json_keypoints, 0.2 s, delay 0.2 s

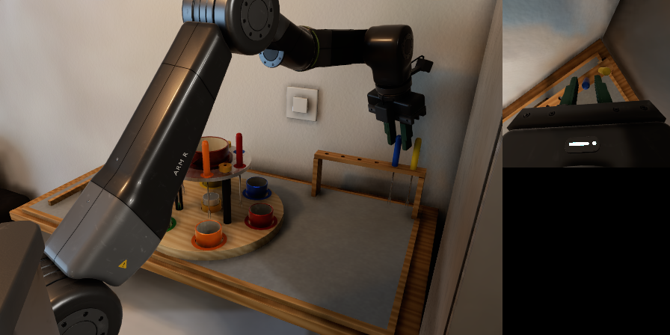R 392 -658 188, 11 -32 -94, -94 -33 0, 29. Base. Camera -337 -146 511, 88 -21 -42, -23 -97 -1
{"arm": {"points": [378.0, -619.6, 300.7, 414.6, -650.1, 187.9, 368.8, -666.3, 187.9]}, "base": [0.0, 0.0, 0.000]}

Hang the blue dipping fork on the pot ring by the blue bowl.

{"arm": {"points": [377.5, -619.0, 278.8, 414.3, -649.8, 166.1, 368.4, -666.0, 166.1]}, "base": [0.1, 0.1, 0.000]}
